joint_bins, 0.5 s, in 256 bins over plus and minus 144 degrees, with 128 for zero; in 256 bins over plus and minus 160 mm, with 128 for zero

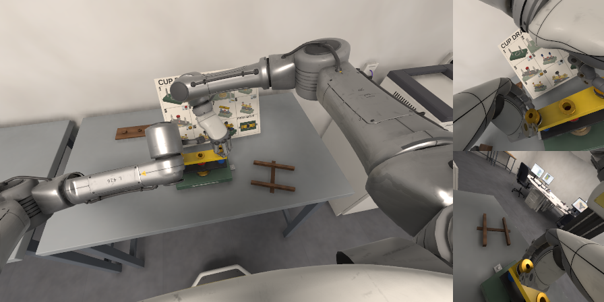R joints 80 28 -86 86 112 -100 -133, 553 -76 998, -1 0 -100, -90 -44 1, 24, tips 15 31 134, 26 70 135, 6 71 135, -11 43 68. L joints 47 35 -70 123 18 -102 95, 554 76 999, -1 0 -100, -98 -19 0, 25, tips 15 -28 134, 26 -70 136, 6 -68 136, -11 -43 71. Torso joints 865. Base. Camera 130 -14 1555, 59 -12 -80, -20 -98 0

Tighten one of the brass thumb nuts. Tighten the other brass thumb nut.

125 135 132 130 135 143 155 21 128 128 128 128 128 128 128 127 128 128 129 123 131 140 125 130 137 160 98 21 128 121 126 128 132 127 128 132 126 128 128 125 127 128 128 128
